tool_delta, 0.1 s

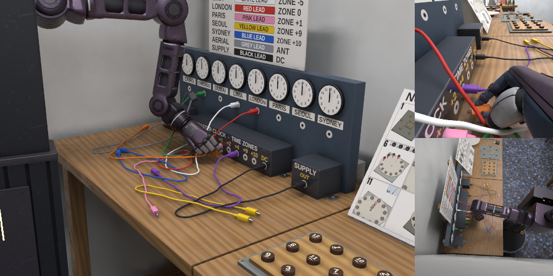R 29 461 1317, 62 74 26, 38 0 -93, 0, tips 4 30 104, 16 46 106, 6 38 53, -9 36 47, -18 35 43. Base. Camera 492, 0 31 95, 100 0 0

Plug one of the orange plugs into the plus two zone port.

R496507459495499505500t510519494i501481492r500499501l500500500 B500500500
